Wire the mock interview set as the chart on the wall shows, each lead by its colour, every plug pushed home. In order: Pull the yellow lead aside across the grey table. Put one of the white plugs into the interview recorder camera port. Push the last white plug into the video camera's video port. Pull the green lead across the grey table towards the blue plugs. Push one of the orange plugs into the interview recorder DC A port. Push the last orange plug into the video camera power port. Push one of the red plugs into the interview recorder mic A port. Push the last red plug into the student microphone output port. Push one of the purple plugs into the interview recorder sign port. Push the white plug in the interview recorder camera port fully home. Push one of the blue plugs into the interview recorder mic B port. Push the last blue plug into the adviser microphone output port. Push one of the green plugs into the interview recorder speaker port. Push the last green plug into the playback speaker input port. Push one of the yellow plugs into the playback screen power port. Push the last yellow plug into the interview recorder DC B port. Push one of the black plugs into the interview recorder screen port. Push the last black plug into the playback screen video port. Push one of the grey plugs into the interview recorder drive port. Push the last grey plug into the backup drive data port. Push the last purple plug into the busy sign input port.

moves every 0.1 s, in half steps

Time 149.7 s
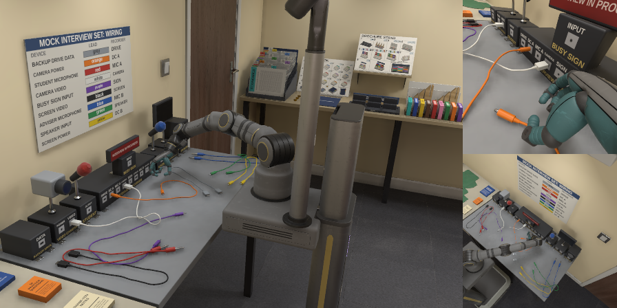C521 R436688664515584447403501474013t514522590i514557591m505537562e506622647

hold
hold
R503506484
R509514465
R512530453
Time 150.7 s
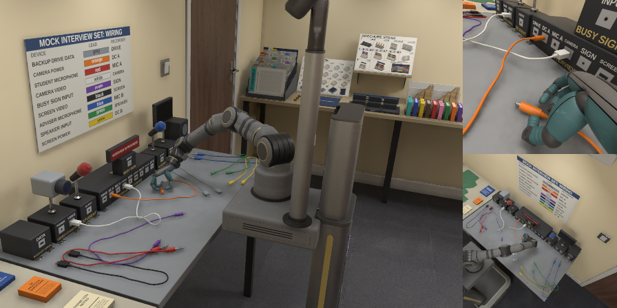C521 R438700654514584447403500475013t514522590i514557591m505537562e509619648

hold
R500508500
hold
hold
hold
hold
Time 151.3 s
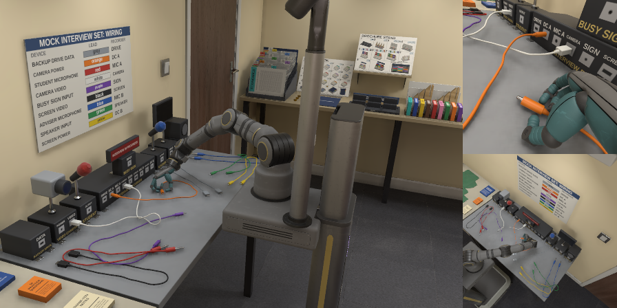C521 R438701654514584447403500475013t515522590i514557591m505537562e508620648

Rt500505500i500495500
hold
hold
Ri501495500
hold
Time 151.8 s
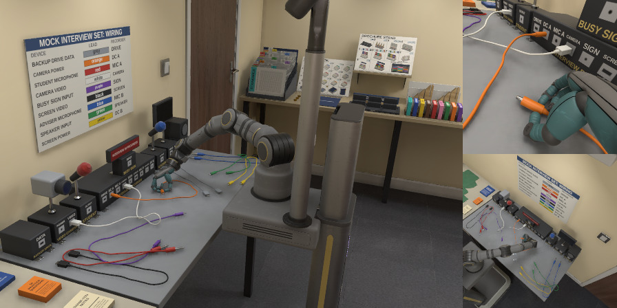C521 R438701654514584447403500475005t515526590i515552591m506537562e508620648

Rt500501500i501495500
Rt500502500i500501500
R500498500t500501499i500497499
Rt501508496i502491495m500500498
Rt502514492i503485490m500500497
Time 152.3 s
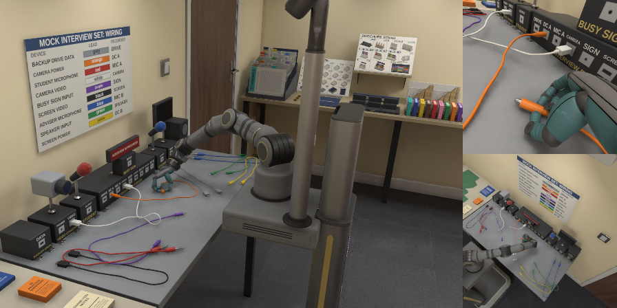C521 R438701654514584447403500475003t515528590i516548591m506537562e508620648

Rt501511494i502489493
Rt501508497i500492497m500500497
Ri501493498
Rt501507497m500500497
R500498500
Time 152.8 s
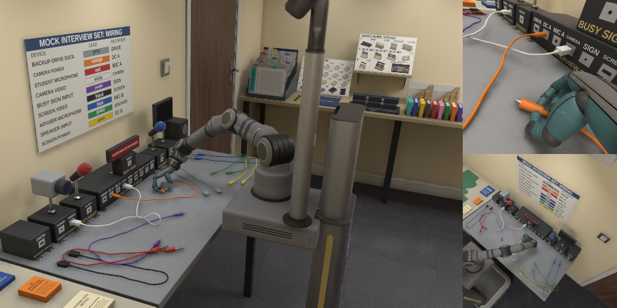C521 R438701654514584447403500475002t515528590i515547592m506537557e508620648

hold
R500486500499502502500i502493496m500500498
R500470500499504502500
R498450499500514500500
R498440499500528500500m500501498
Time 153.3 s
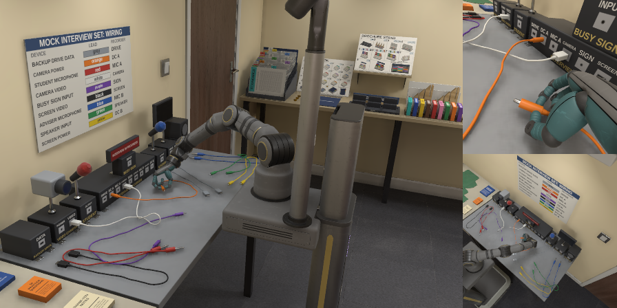C521 R438698654512584447403499477002t515528590i517547592m506537555e510616649

R499438497500544500500
R501444498500554500500t501508496i500492495
R502452496498560499500t501510495i500490494
R500462496498562499500t502512494i501488493
R500472496499564502500t502514493i502487492
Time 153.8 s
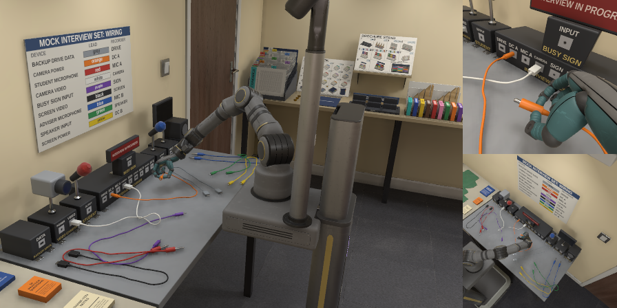C521 R437685654492584446401500514002t515528590i517547591m506538553e521597647

R500480496500564500500t502515492i502486491
R501488494500564500500t502517491i503485490
R501492494501564498500
R501496492501564498500
R501494494501564498500
